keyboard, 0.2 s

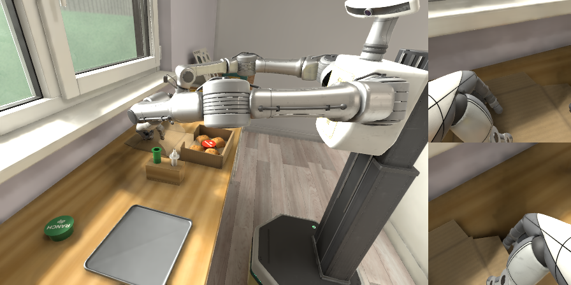R -172 432 950, -7 75 -66, -29 62 73, 23, tips 14 24 134, 16 79 136, 7 47 81, -11 43 71. L -214 442 822, 26 87 43, 96 -17 -23, 21, tips 14 -24 134, 17 -76 135, 6 -47 80, -11 -43 72. Base. Camera 468, 4 48 88, 100 -7 0

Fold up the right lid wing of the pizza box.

R> a1 r4 s3 x1 L> d1 f6
